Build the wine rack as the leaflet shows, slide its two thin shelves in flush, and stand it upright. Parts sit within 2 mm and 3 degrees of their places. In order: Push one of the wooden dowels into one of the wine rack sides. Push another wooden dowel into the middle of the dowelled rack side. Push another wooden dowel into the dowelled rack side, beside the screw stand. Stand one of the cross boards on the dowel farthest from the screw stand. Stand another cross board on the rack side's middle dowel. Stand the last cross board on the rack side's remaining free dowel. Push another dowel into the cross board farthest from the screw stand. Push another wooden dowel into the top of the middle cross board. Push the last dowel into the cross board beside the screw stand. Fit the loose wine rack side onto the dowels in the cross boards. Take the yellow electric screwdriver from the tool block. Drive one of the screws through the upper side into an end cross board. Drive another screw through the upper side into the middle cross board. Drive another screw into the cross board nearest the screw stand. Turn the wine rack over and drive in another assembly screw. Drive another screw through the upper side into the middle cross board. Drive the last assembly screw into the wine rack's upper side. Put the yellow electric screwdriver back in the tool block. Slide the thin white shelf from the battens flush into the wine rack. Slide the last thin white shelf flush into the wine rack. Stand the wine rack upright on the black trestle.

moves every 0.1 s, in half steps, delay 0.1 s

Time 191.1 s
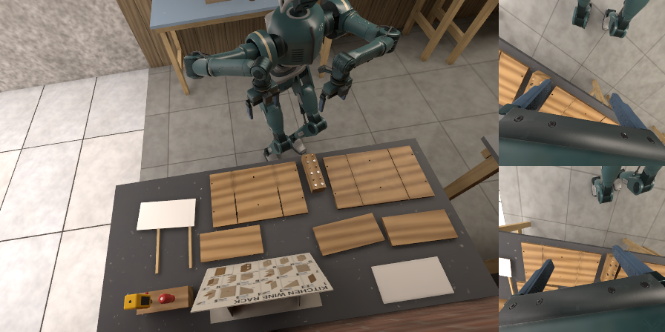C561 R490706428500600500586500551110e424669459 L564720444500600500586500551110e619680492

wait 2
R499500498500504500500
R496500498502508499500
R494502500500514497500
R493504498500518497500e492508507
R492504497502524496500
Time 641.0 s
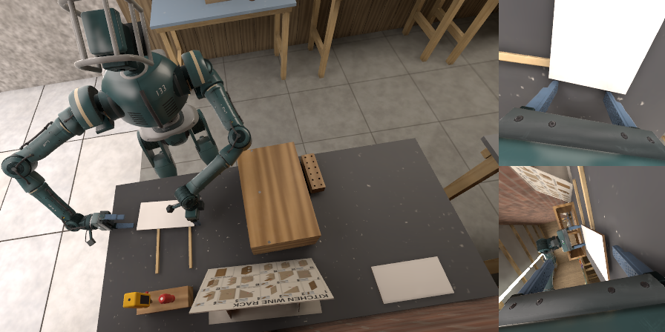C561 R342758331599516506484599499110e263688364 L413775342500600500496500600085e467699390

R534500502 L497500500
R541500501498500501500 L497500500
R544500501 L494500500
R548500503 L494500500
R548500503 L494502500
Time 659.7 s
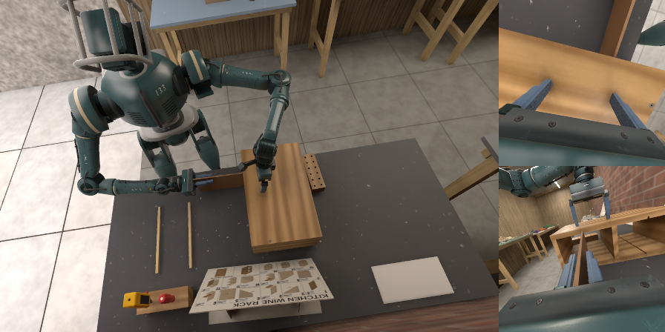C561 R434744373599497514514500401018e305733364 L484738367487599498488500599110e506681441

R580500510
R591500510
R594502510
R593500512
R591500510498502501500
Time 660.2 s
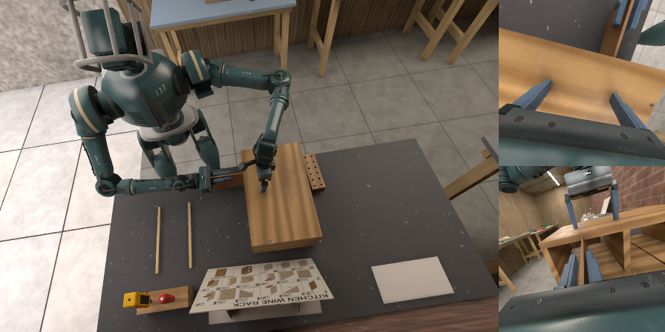C561 R454743376599498514514501401018e325736364 L484738367487599498488500599110e506681441

R594498510
R593500509
R591500510
R587500509
R565500507e566480514
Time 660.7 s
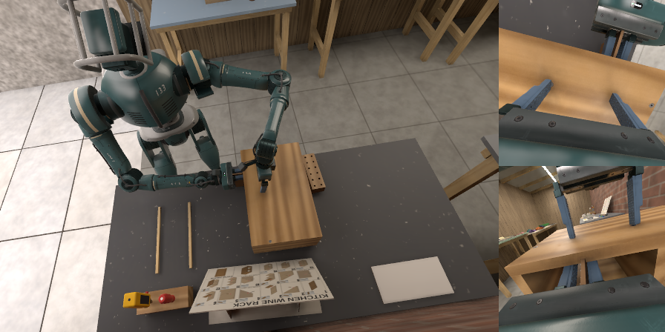C561 R478743379599499513513501401018e349734369 L484738367487599498488500599110e506681441

R538502504
R518502500
R510502499
R510502499
hold
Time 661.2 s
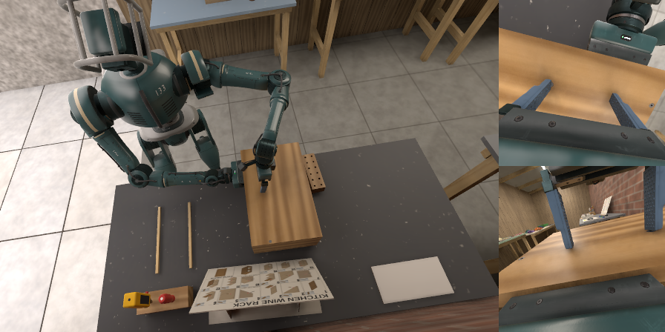C561 R487743380599499513513501401018e358732371 L484738367487599498488500599110e506681441

hold
R475502496501498502504 L500496500
R440502492501498502508 L501470502
R414504487 L506442498495492504500
R409500490500500500504 L510432494491482502500
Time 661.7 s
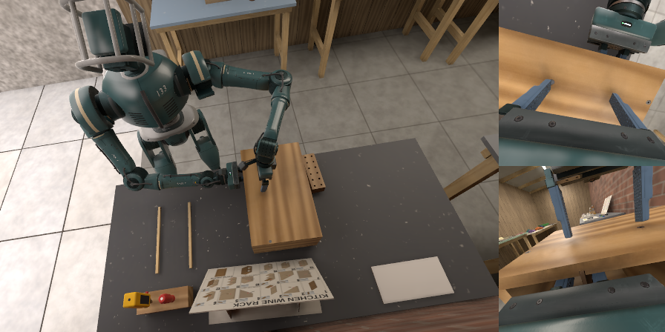C561 R479743379599499513513501401026e352733369 L485735367486599498487500599110e506681441

R411500490 L524456487488468505500
R416502489500498500500 L535482480483458507497
R426498485499494498500 L542498479478448508500
R435494480496488498500 L548498476478444508496
R425488472493482498500 L550500475478442508500
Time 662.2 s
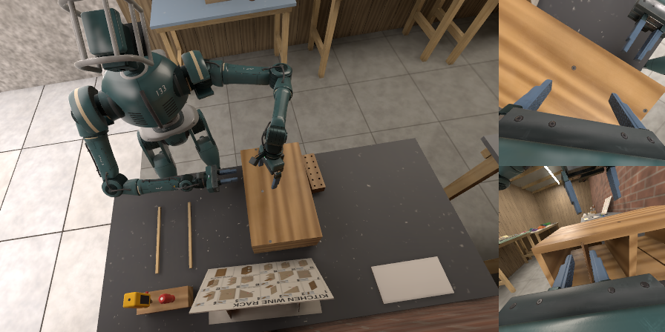C561 R458743376599499516516500401030e330735363 L492726362485597479454512588106e507679447

R407484464493478501500 L553500472475440508500
R398484462492476507500e423404427 L557500474475440508500
R396484463492476509500e429392432 L563500474475440508500
R398486462493478514500 L568502472477442510500
R396488461496478520500 L573502471477442510500
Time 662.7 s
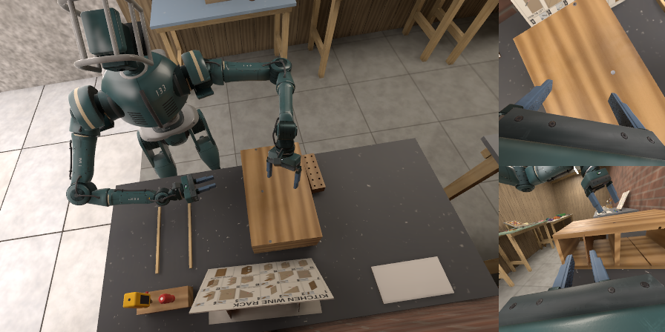C561 R433739367594505534535494406030e312715346 L507726355496588453415522548106e508679455

R395488462496480525500 L581502468477440507500e500500500
R395488462497482527500 L587504466477440507500e501498492
R395490462498486531500 L590504466475440508500e500506484
R395490459499488533500 L591506468477440510500e498514480
R395490459499492535500 L590506469477440510500e499512469
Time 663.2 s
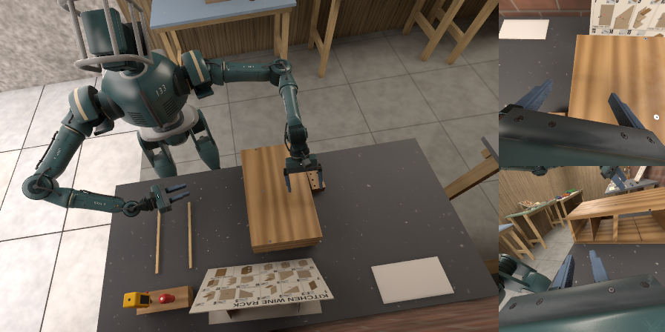C561 R409737358585525547548501412030e296687340 L527727348516579440402519499106e508680455

R393492460502496538500 L593504469475440508500
R393490460502502541500e443438532 L591504471477440507500
R394488458502506541500e435462541 L588504473478442508500
R394488458502510541500e436480545 L574504478481452506500
R395486456503512543504e434490550 L556506482486462505500
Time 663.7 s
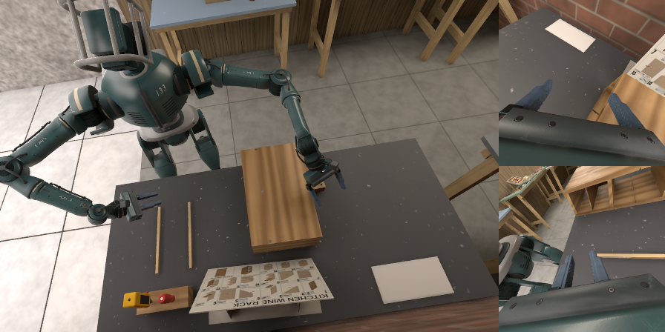C561 R378734347570554547545519413030e281668346 L552728340544567441418504443106e507683445

R398478456502518541500e436502554 L530502489491478502500
R397474455499522541504e444504554 L510500496
R398468456499526538500e448502556
R399462455498530537504
R401460454496536535500
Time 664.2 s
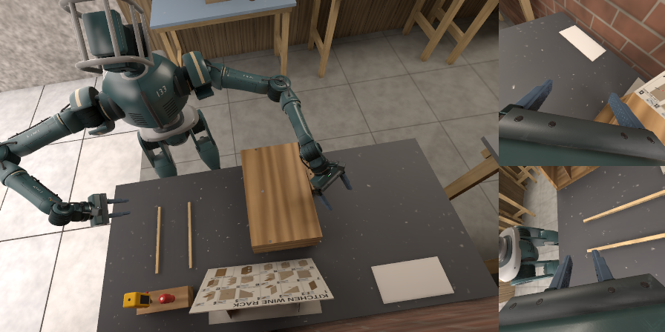C561 R352727335555576536518531407041e265668361 L558729338551565444426500433106e506686439

R401460454498540534504
R402460455498544531500
R401458454497548530504
R402458455498550528500
R404458457500552527503
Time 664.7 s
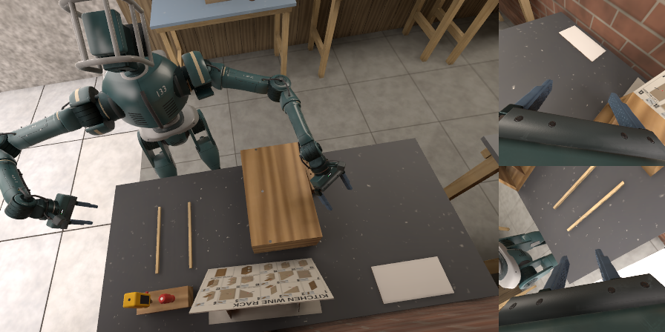C561 R327717324542590514474527407050e256672373 L558729338551565444426500433106e506686440

R406460457501554526500
R409462457501554526503
R412462460501554526500
R415464463502554527503
R418466468507552529500
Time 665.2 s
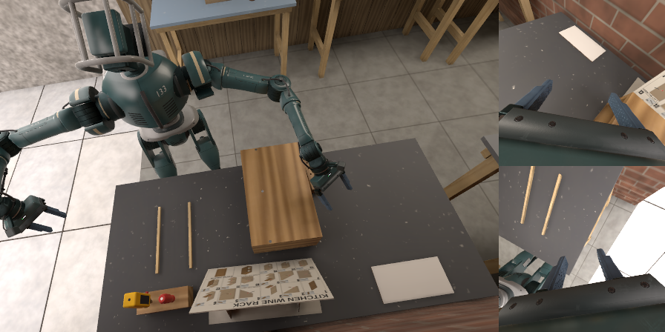C561 R303707314524597499429517431059e254674378 L558729338551565444426500433106e506686440

R424468471508550530500
R438472477507540529500e511474482
R456480483506530522500e511474485
R476490491503516513500
hold
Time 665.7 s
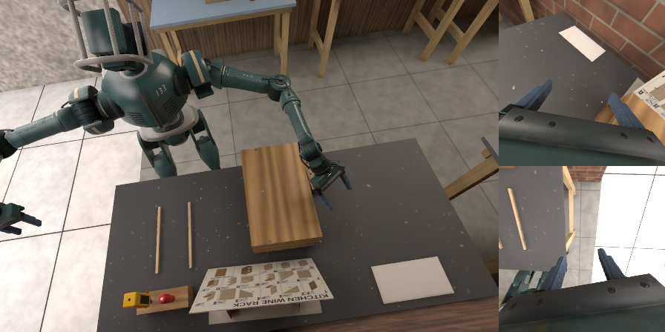C561 R287700308502600500408501462059e256669374 L558729338551565444426500433106e506685439

hold
hold
L500500500
hold
R499500496
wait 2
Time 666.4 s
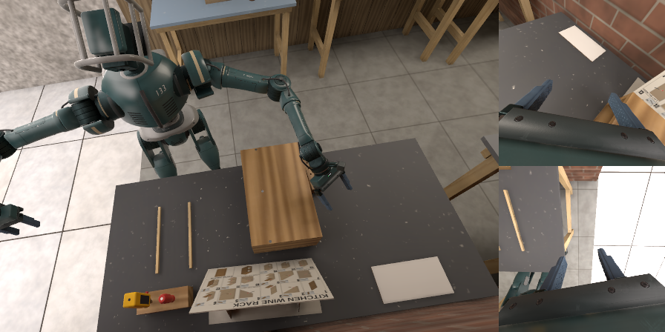C561 R287700307500600500407500462059e257668373 L558729338551565444426500433106e506685439

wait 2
B500501499
B500503498
B500506497
B500508496
B500511494
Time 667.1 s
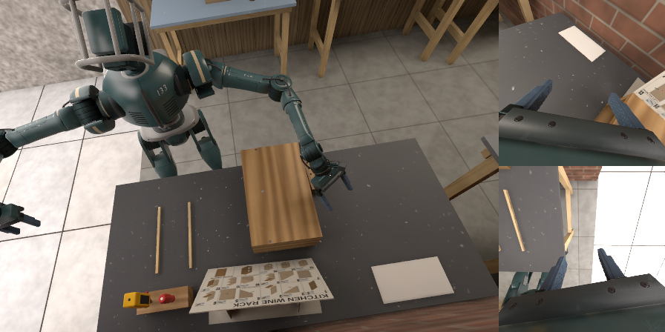C561 R288700308500600500407500463059e257668374 L559729337551565443425500433106e507685439

B499513493
B499515492
B500517490
B500520489
B500522488
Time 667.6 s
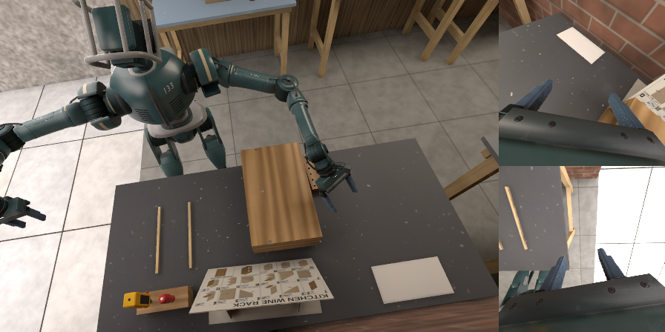C561 R290700314500600500406500466059e262668380 L562729335549565442424500436106e513685438

B499524487
B499526485
B499528484
B500530484
B500531483
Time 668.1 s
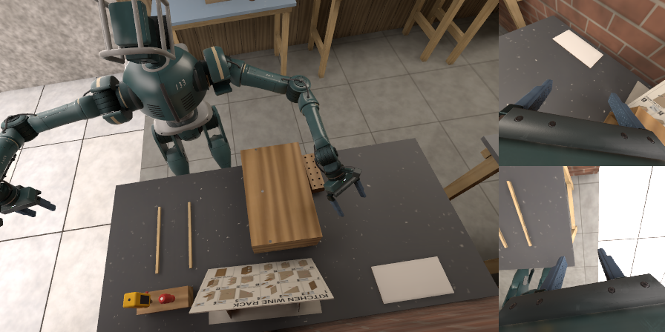C561 R296700324500600500404500470059e271668390 L569729330546565439420500440106e524685436

B500533482
B499534481
B499536480
B500537480
B500538479
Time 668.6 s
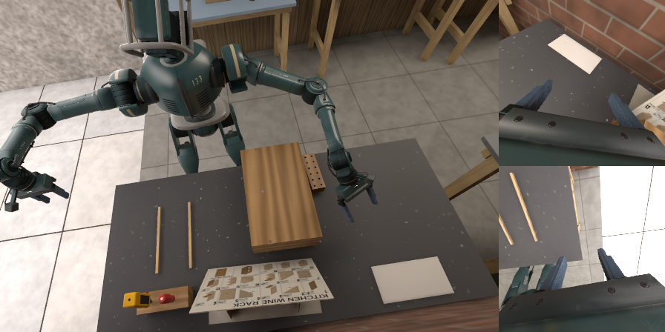C561 R305700336500600500403500477059e283668404 L577729324542565436416500445106e540685433

B500539478
B499540478
B499541478
B499541477
B500542477
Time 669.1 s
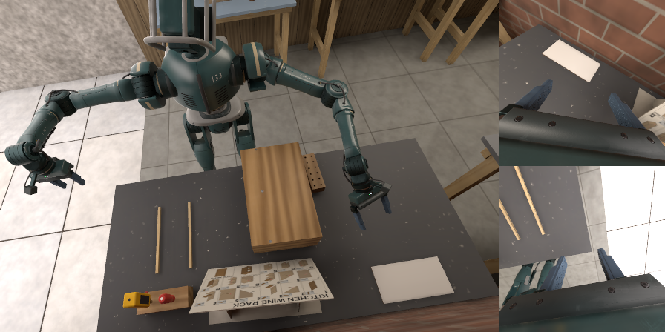C561 R316700349500600500401500485059e300668418 L586729316536565433412500452106e557685427

B500542477
B500542477
B500542476
B500542476
B499542477
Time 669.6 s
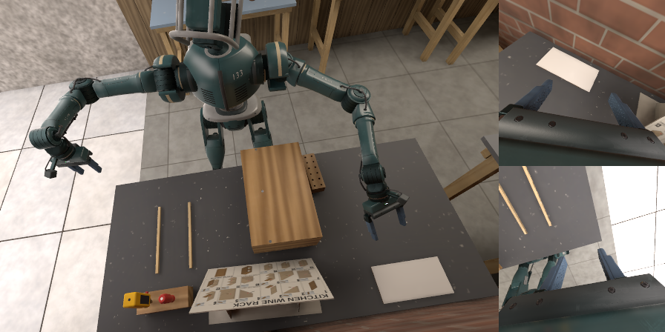C561 R327700361500600500400500492059e318668432 L594729307531565431409500459106e575685419

B499541477
B499541477
B500540478
B500540479
B500539479
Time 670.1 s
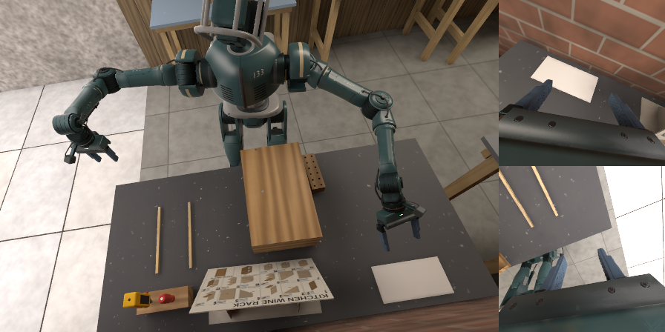C561 R341700374500600500400500502059e337668445 L603729296525565428406500467106e593685411

B499538479
B499536480
B500535481
B500533481
B500532482
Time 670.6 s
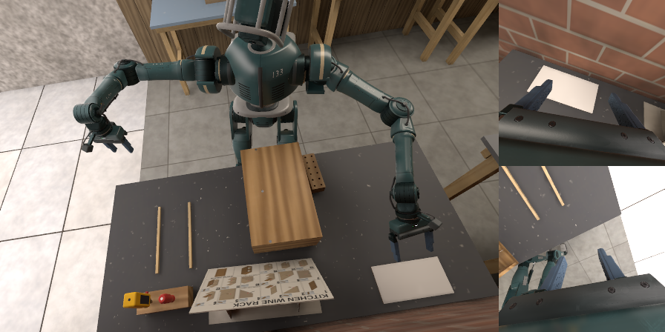C561 R354700383500600500400500509059e356668455 L609729286520565427403500474106e608685401

B499530483
B499529484
B499527485
B500525486
B500523488
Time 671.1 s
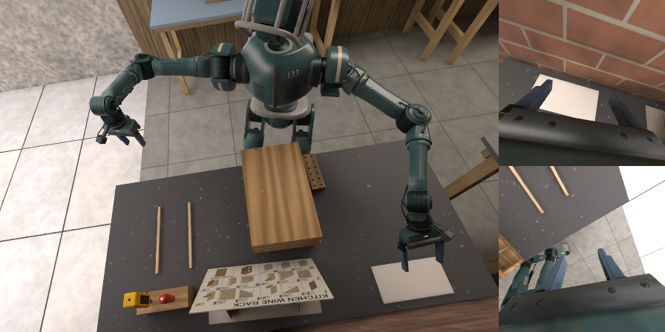C561 R365700390500600500401500515059e371668462 L614729279515565426402500480106e619685393

B500521489
B499518490
B499516491
B500514492
B500512493
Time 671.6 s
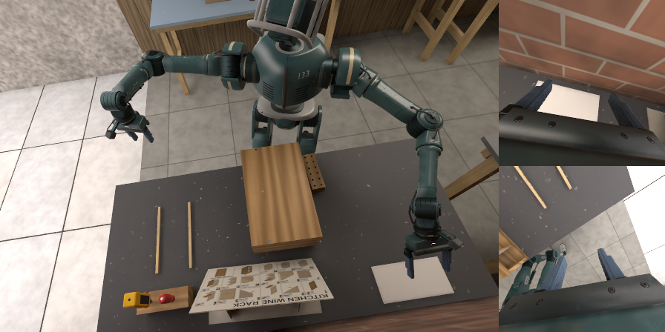C561 R372700395500600500402500518059e381668466 L616729273512565425401500484106e627685387

B500509495
B500507496
B500505497
hold
hold
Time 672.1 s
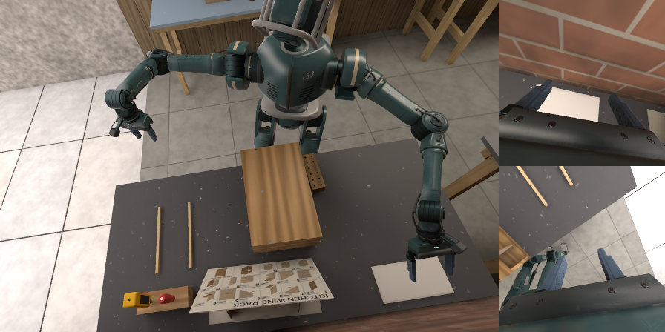C561 R375700396500600500402500520059e386668467 L617729271511565425401500485106e630685384

hold
hold
hold
L500532497
L499564496
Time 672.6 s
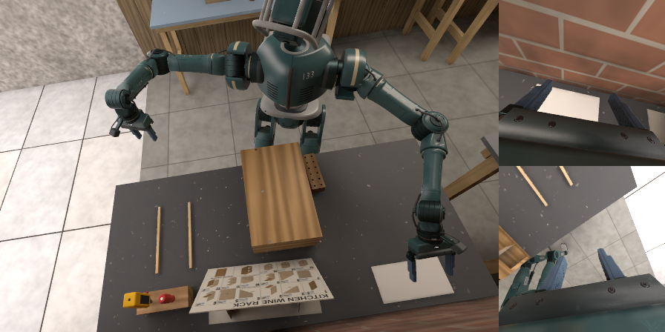C561 R375700396500600500402500520059e386668467 L617729271511565425401500485106e630685384

L499584493
L500582494
L499580496
L499574496
L500548497
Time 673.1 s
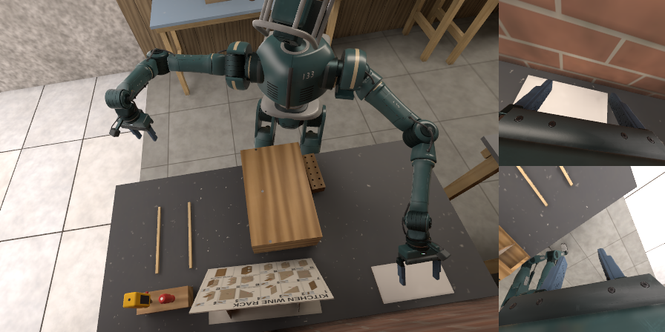C561 R375700396500600500402500520059e386668467 L617750270511565425401500486106e625693382

hold
hold
L500498500
hold
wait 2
L500516500500502500500
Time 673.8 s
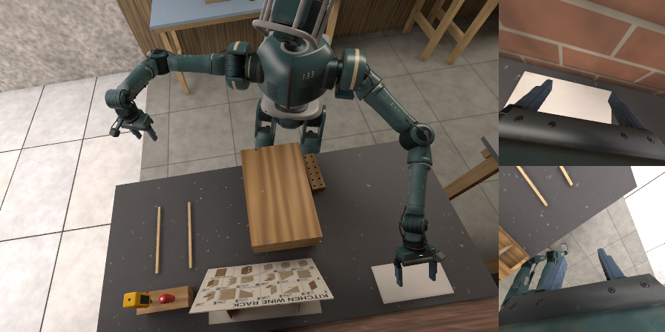C561 R375700396500600500402500520059e386668467 L617754269511565425401500486106e623696381

L501534502
L501556504501502502500
L502566506501502502500
L501564504
L501552504
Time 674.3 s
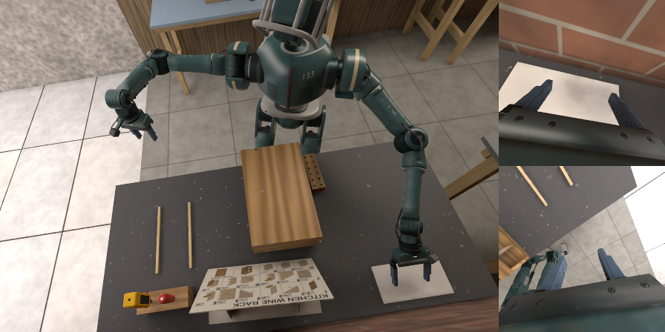C561 R375700396500600500402500520059e386668467 L617766270509566425401499488106e620700380

L500538503
L500528500
L500520500
L498518501
L500518503503500500500
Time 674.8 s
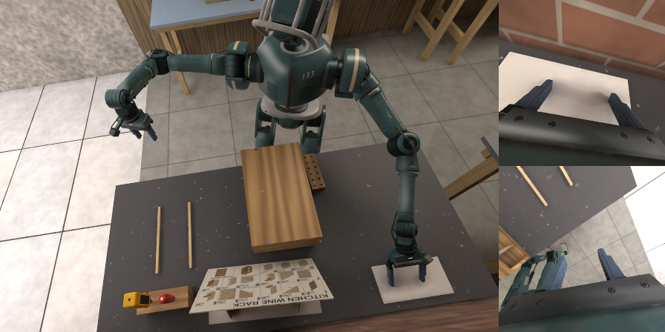C561 R374700396500600500402500520059e386668467 L617772270509565424401500488106e615704379

hold
L498516504503500503500
hold
hold
hold
L498520515507500505500
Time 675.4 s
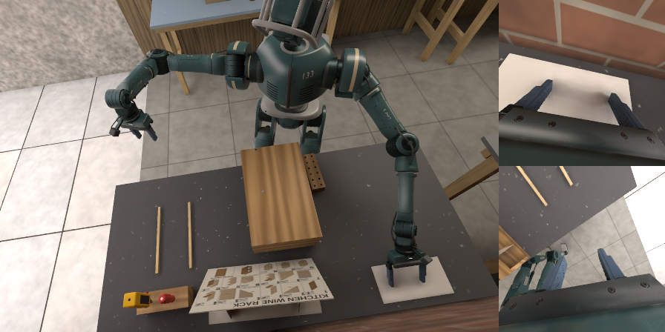C561 R374700396500600500402500520059e386668467 L617772270510564424401501488106e614705379

L495522531510498505500
L492522555512496505500e546488529
L489522576518496505500
L490522586521496506500
L487522588521496506500
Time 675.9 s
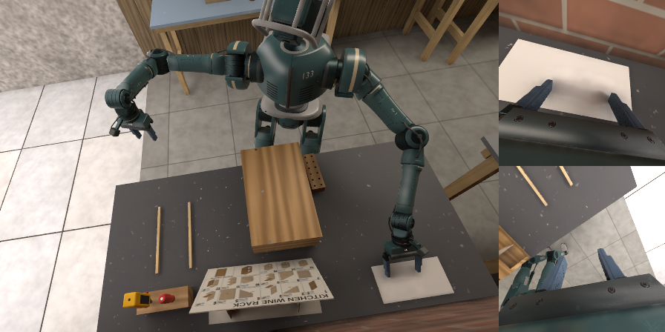C561 R374700396500600500402500520059e386668467 L616773281511570429401501486106e623702384

L487522588522496507500
L488522590522496507500
L490522591522494507500
L488522593522494507500
L488522593522494507500
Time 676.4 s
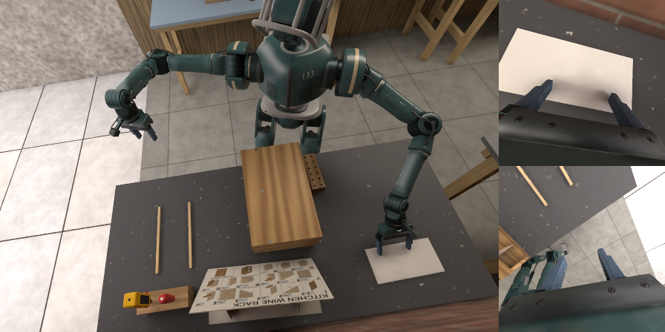C561 R374700396500600500402500520059e386668467 L613773301511579440401501483106e635697394

L488524593522494507500
L488524593524494506500
L488524593525496507500
L490524594525496507500
L491524596522494507500
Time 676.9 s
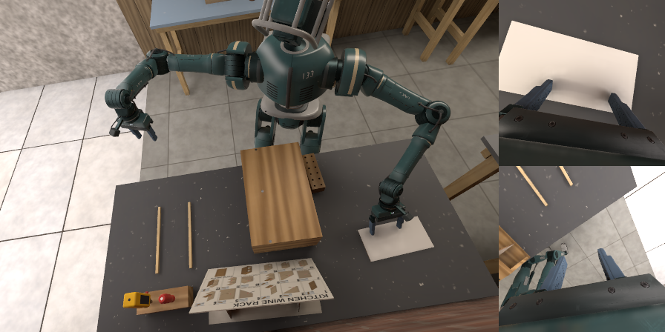C561 R374700396500600500402500520059e386668467 L610773322510588453402501479106e642692402

L489524597522494507500
L490524594524492509500
L491524587522482507500
L495524579521472508500
L498524571518464508500
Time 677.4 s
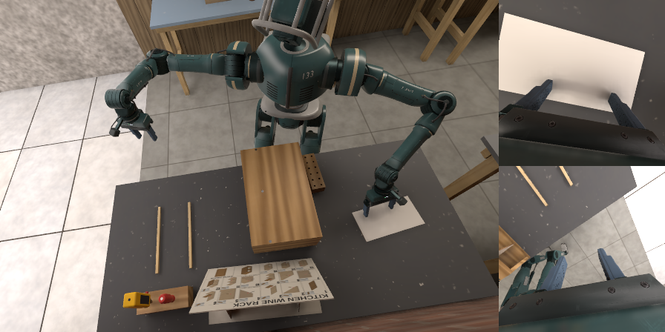C561 R374700396500600500402500520059e386668467 L608773342511594466405500470106e646687409

L499524565515462508500
L500524558512462508500
L502524554512462508500
L501524552512462511500
L501522550511464509500
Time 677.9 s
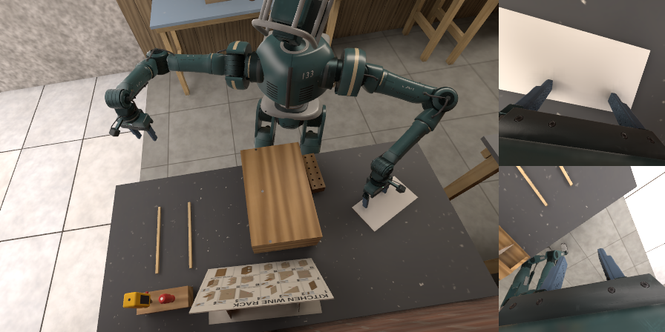C561 R374700396500600500402500520059e386668467 L607774356515597480419500441105e647685412

L502516541508472509500
L505504533505480506500
L503480521504488505500
L502452509
L498440501
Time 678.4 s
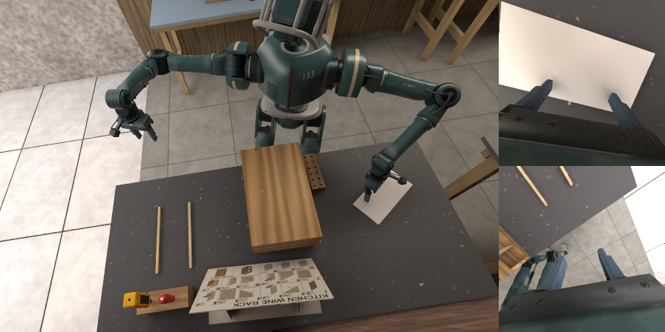C561 R375700396500600500402500520059e386668467 L608771363514598487431500428106e649682414

L500452500
L500474500
hold
hold
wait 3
L489494481499506498500
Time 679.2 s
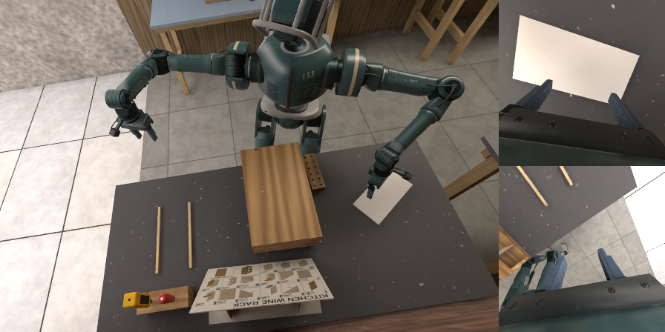C561 R375700396500600500402500520059e386668467 L608763363513598487431500428106e650678417

L473486460499510498500
L457478436497516500500
L448474423496520498500e473532439
L443472414495522497500
L443470411495522497500
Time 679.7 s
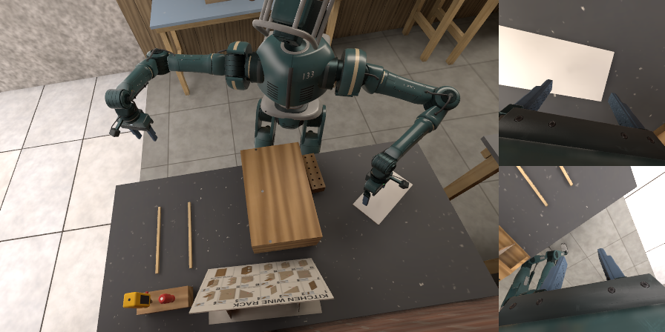C561 R375700396500600500402500520059e386668467 L600759351513598484424499435106e646684409

L443470414497522497500
L445470416497522497500
L443470414496522498500
L446472417496520498500
L452476430496518498500
